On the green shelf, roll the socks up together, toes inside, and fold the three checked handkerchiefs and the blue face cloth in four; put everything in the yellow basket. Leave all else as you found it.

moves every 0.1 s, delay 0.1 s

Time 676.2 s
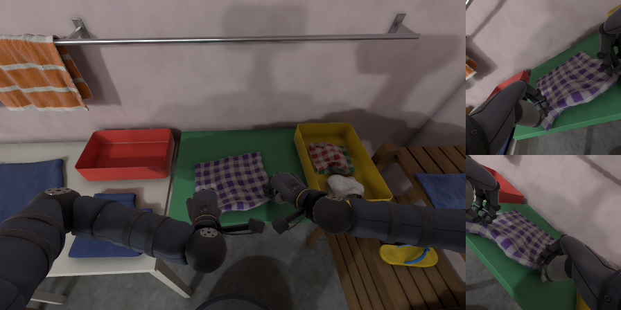C550 R529636326482596521463474589000t515544622i522555626m504553625r488549622l473551609e625582275 L489637316502596527527526407000t516455621i522442625m504444624r487447621l472445610e415597295 E500550

R499500496 L500500496
L500500499e502498502
R500500500
hold
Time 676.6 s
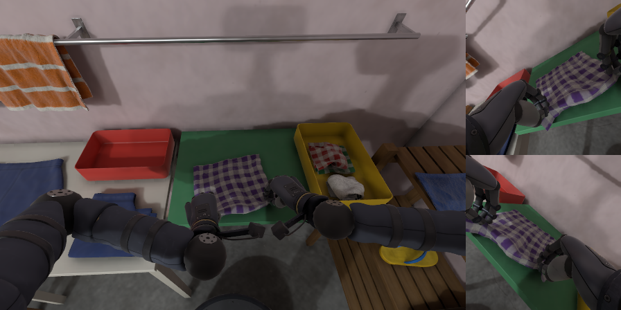C550 R529636324482596521463474589000t515544622i522555626m504553625r488549622l473551609e625582275 L488636314502596527527525407000t516455621i522442625m504444624r487447621l472445610e416598295 E500550

hold
R500497502499500500500 L499497502
R499493505498500499500 L498494505499500500500
R498490509496500499500 L498491508497501499500
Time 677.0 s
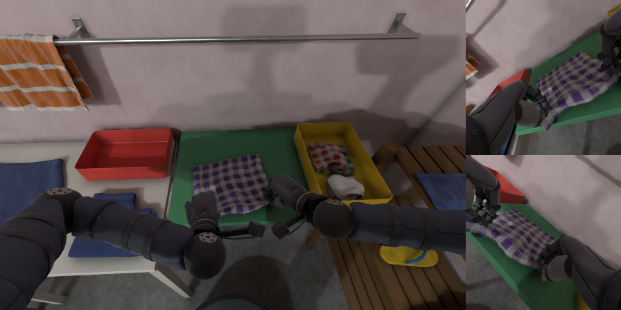C550 R529636325482596520463475589000t515544622i522555626m504553625r488549622l473551609e625581276 L488636314502596527527525407000t516455621i522442625m504444624r487447621l472445610e416597295 E500550

R497488511495499499500 L497488510496501498500
R496487512495499499500 L496487511496501498500
R496487512496500499500 L497488511495501498500
R497488513495501498500 L497489512495501498500m501503499
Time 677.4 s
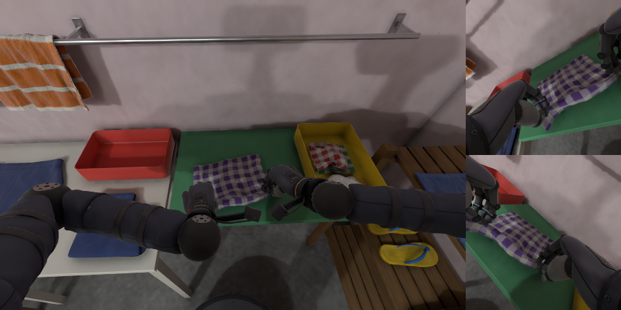C550 R528631329483598513462481591000t515544622i522555626m504553625r488549622l473551609e624577280 L487631318504598522527520406000t516454621i522442625m504444624r487447621l472445610e412594296 E500550

R497489514493500498500 L497489514494501498500
R496490514492500498500 L496490515493502498500e489485503
R496491515492501498500 L495491515492502497500
R496493516492501498500 L496492515492501497500r500501500
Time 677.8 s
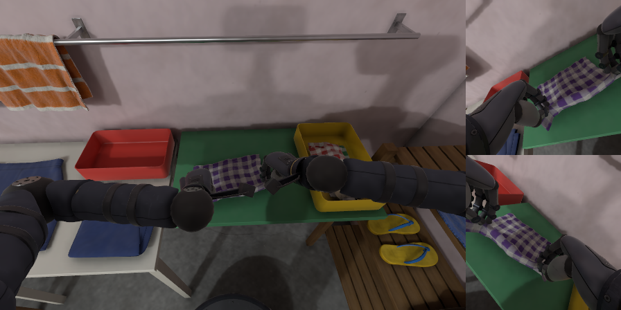C550 R527626334486599504462491592000t515544622i522555626m504553625r488549622l473551609e620573287 L486626324508599512525510404000t516455621i522442625m505444624r487447621l472445610e408588297 E500550

R496494516492500498500 L496494515492501497500
R496496517492500497500 L496496516492501497500
R496498517492501497500e486490517 L495498517492501497500
R495499517492501498500 L495500517492501497500
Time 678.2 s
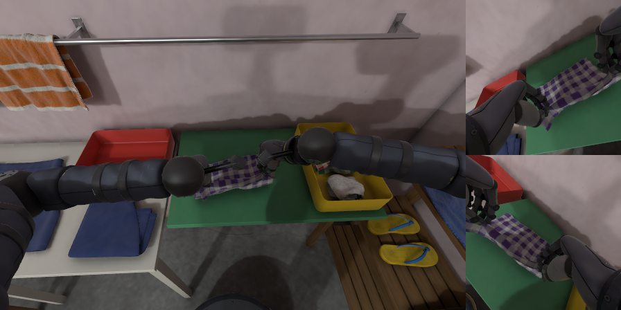C550 R525624341490599491463505593000t515544622i522555626m504553625r488549622l473551609e615569294 L484624330512599499523496403000t516455621i522442625m505444624r487448621l472445610e404584297 E500550

R495501517492501498500 L495501517493501497500t501490496
R496503517493500498500 L496503516493501497500
R496505516493500498500 L496504516493501497500l500501500
R496506516493501499500 L496506515493501498500i498512496
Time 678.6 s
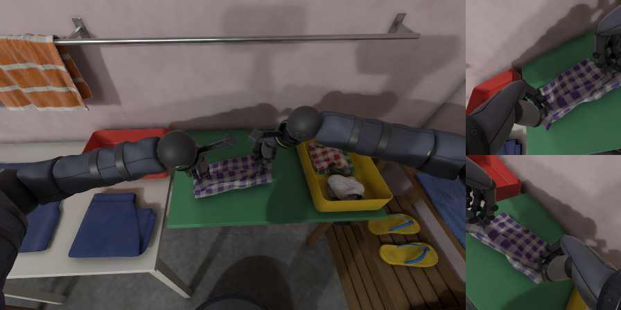C550 R523624348493598479464517592000t515544622i522555626m504553625r488549622l473551609e608567301 L482624337517598487521484404000t516454621i522442626m505444624r487448621l472445610e402582296 E500550

R496507516493501499500 L496508515493501498500
R497509515493500498500 L497509514493501497500
R497510514493500498500 L496510514493501497500t502489495m500503499e501498502
R497511513494501498500 L496511513494501498500
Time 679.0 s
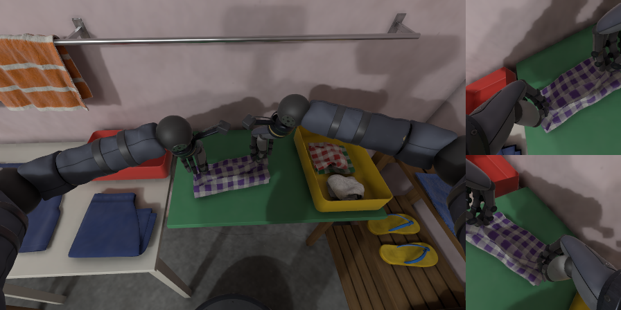C550 R521627355495595468465529589000t515544622i522555626m504553625r488549622l473551609e601568306 L480628343521595476519472406000t515455621i521442626m505444624r487448621l472446610e402582296 E500550

R497512512495500498500 L497512512494502499500
R497513511495500498500 L498513511494502499500
R497513511494500499500 L498513511495501498500m500503499
R497514511494500499500 L497513510495501498500
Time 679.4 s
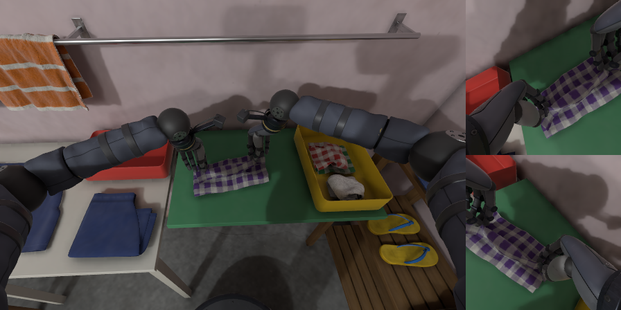C550 R520632360498591459467538586000t515545622i522555626m504553625r488549622l473551609e593570309 L479633348522591466516462409000t515455621i520442626m504445624r487448621l472446610e404582298 E500550

R497514510495500498500i498489496 L497513510495502499500
R498511508497500498500 L498511508496501499500i500512496r500501500l500501500
R499507505498500499500 L499508505497501499500
R500503502t502511496 Lt502488495
